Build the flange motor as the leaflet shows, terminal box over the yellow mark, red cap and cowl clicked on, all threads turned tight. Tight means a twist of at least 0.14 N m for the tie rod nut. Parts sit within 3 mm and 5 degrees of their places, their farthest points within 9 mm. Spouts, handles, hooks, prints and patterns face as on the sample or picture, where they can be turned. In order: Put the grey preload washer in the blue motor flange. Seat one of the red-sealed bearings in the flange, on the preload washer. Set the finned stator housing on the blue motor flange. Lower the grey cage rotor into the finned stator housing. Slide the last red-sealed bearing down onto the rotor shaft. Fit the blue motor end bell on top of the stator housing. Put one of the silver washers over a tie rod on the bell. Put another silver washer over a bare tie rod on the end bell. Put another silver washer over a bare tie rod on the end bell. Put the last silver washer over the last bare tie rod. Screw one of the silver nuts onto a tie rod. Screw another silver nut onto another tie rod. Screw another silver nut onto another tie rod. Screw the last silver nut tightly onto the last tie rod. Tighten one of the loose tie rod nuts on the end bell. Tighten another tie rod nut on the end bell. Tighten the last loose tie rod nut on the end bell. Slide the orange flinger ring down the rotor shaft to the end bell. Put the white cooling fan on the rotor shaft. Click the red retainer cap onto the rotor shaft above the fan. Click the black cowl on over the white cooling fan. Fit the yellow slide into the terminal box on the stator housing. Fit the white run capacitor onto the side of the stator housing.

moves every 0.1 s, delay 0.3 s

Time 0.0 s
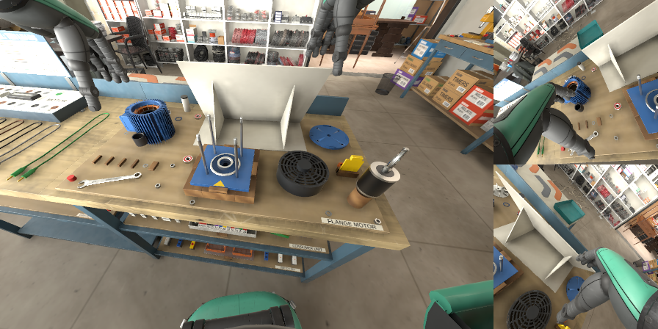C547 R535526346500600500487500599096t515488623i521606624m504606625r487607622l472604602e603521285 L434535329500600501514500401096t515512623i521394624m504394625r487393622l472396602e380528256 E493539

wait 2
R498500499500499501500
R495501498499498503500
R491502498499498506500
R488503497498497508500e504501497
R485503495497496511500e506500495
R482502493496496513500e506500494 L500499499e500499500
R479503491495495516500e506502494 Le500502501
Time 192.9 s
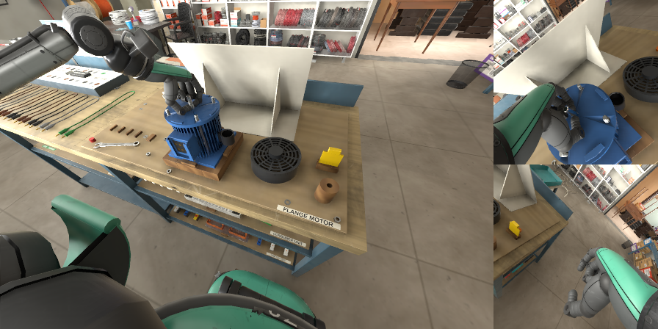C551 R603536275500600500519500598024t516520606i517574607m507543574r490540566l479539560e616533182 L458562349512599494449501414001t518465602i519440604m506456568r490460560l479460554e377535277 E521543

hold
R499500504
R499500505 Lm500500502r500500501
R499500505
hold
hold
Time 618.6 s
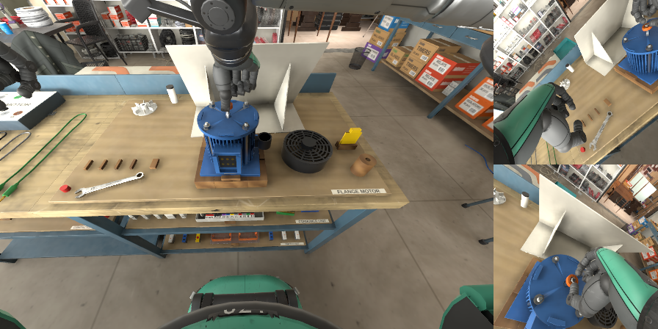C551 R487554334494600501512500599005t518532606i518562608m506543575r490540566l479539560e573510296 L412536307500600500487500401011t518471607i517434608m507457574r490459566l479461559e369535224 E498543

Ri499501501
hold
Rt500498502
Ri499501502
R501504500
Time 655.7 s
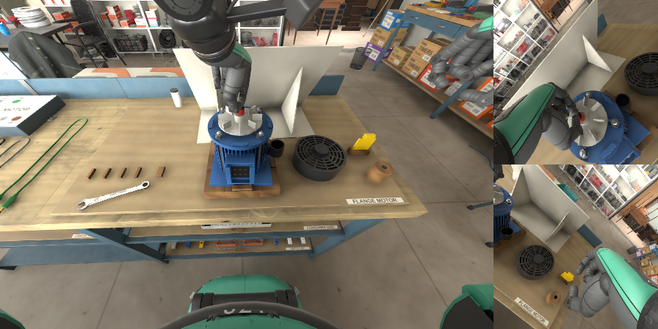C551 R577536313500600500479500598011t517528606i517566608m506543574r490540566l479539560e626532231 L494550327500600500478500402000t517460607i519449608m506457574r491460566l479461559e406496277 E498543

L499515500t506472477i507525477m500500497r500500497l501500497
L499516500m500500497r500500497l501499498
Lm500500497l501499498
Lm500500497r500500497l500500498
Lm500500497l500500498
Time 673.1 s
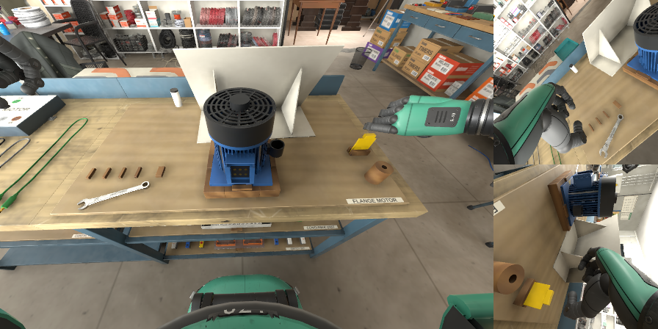C551 R582570333501568573400495506027t516517606i516577608m506543575r490540566l478539560e625538217 L413536307500600500486500401012t517473606i518433608m506457574r490460566l478461559e369534225 E498543

R502508509
R500505506
hold
hold
hold
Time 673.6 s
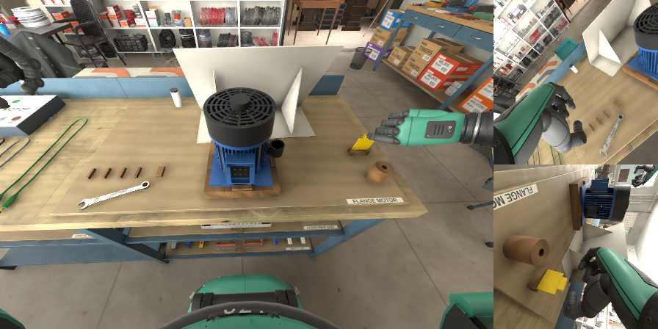C551 R588577336497564577400500496027t516517606i516577608m506543575r490540566l478539560e625538221 L413536307500600500486500401012t517473606i518433608m506457574r490460566l478461559e369534225 E498543

hold
R499502502
R499505506
R499509511
R498512515
R498513516
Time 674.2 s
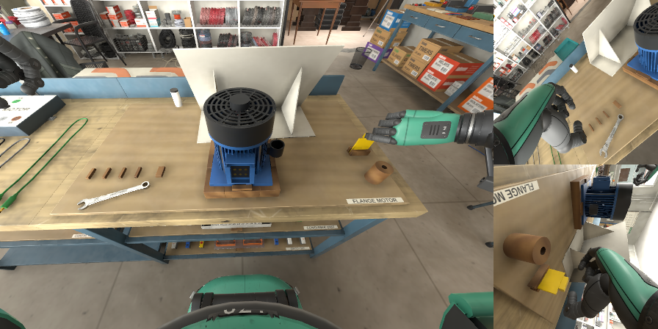C551 R588578338497564577400500496027t516517606i516577608m506543575r490540566l478539560e626538222 L413536307500600500486500401012t517473606i518433608m506457574r490460566l478461559e369534225 E498543

R499512514
R500509510
R500506507
R500503504
hold
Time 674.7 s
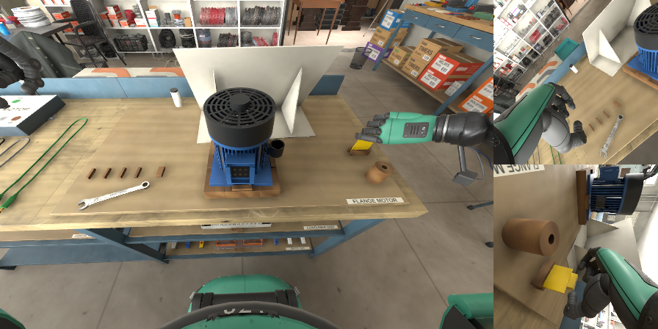C551 R587584345497564576400500496027t516517606i516577608m506543575r490540566l478539560e626537229 L413536307500600500486500401012t517473606i518433608m506457574r490460566l478461559e369534225 E498543

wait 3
R499500500t500503500i500497500
Rt501505500i501495500
Ri501495500
Rt501503500i501495500
Ri500495500
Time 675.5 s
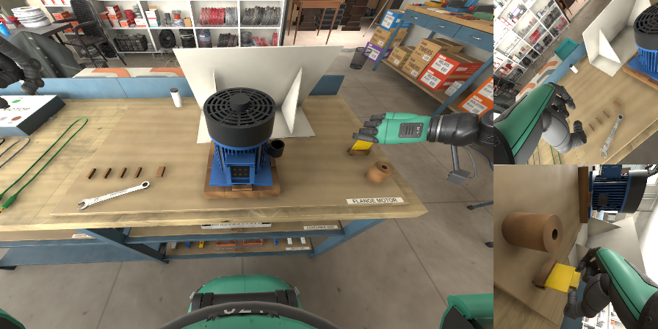C551 R587585346497564577400500496025t516519606i516575608m506543575r490540566l478539560e626537232 L413536307500600500486500401012t517473606i518433608m506457574r490460566l478461559e369534225 E498543

Rt500501500i500495500
Rt499496500i500495500
Ri500495500
Ri501495500
Ri501495500
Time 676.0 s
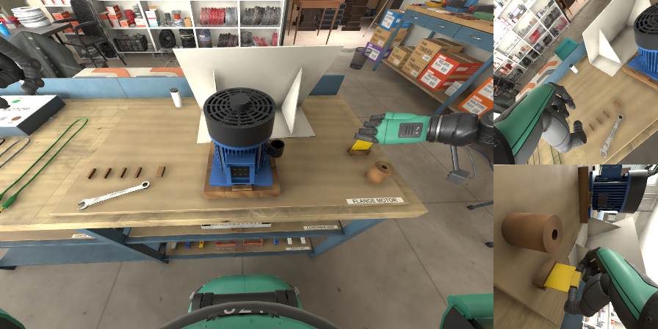C551 R587585346497564577400500496018t517522607i517566608m506543575r490540566l478539560e626537232 L413536307500600500486500401012t517473606i518433608m506457574r490460566l478461559e369534225 E498543

Ri501495500
Rt500504499i500497498m500500499l500500499
Rt501507499i501496497m500500497r500500497l501500497
hold
Rt501505499i501494498m500500497r500500497l501501497
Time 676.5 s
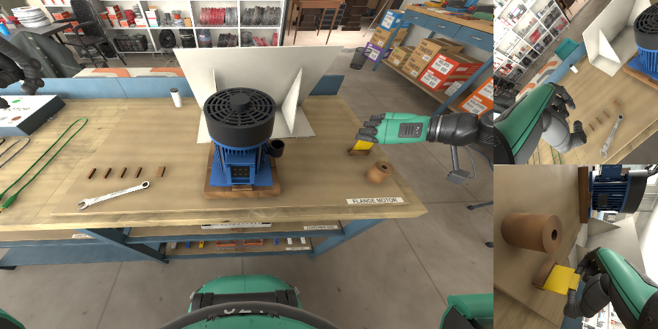C551 R587585346497564577400500496018t516519607i518561608m506543574r490540566l478539560e626537232 L413536307500600500486500401012t517473606i518433608m506457574r490460566l478461559e369534225 E498543

Ri501493497m500500497r500500497l501501497
Rt500503498m500500497r500500497
Ri501491496m500500497r500500497l500500498
Ri501492496m500500497r500500497l500500498
Rm500500497l500500498
